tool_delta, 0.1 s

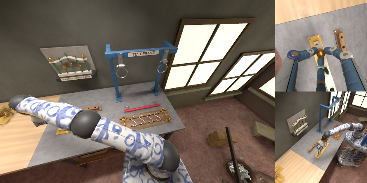R -557 559 287, -29 94 18, 52 -1 85, 17, tips 0 -18 146, 14 8 146, -14 7 147. Base. Camera 728, 1 71 70, 100 -2 0

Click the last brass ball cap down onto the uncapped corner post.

R499500502500500500485t500511495i485492492m515492492 B500500500
